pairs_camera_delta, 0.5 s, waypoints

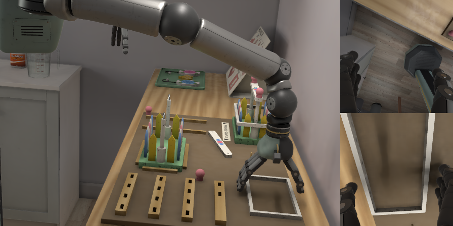R 266 194 1333, -6 95 32, -99 -9 6, 126, tips 0 -80 142, 23 79 144, 0 79 144, -23 79 144. L -192 -269 2011, -6 94 33, 27 33 -90, 126, tips 0 76 145, 23 -74 147, 0 -74 147, -23 -74 147. Base. Camera 631, 7 -95 -32

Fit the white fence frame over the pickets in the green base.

R: position x=-2 y=+14 z=+5 thumb thumb_x=+0 thumb_y=-1 thumb_z=+0 index index_x=+0 index_y=+0 index_z=+0 middle middle_x=+0 middle_y=+0 middle_z=+0 ring ring_x=+0 ring_y=+0 ring_z=+0 | base forward=+0 left=+0 turn_left=+0.0
